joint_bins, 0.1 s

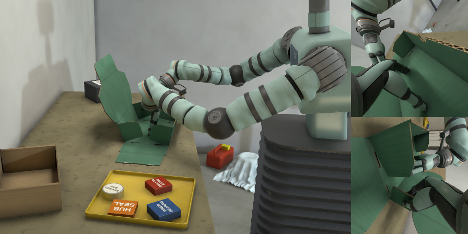R joints 49 37 -34 90 70 -55 -49, 631 -110 58, 71 -3 -70, 4 100 0, 0, tips 13 32 104, 18 41 105, 3 43 105. L joints 60 16 -32 66 89 -84 -29, 578 -7 13, 13 -2 -99, -5 100 -2, 81, tips 12 10 103, 17 -86 105, 3 -89 105. Torso joints 221. Base. Camera 307 1300 537, 13 -93 -34, -99 -15 4

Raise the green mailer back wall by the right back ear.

130 127 128 124 131 129 124 0 128 128 128 128 128 128 128 128 128 128 128 128 128 128 128 128 255 128 128 128 128 128 128 128 128 128 128 128 128 128
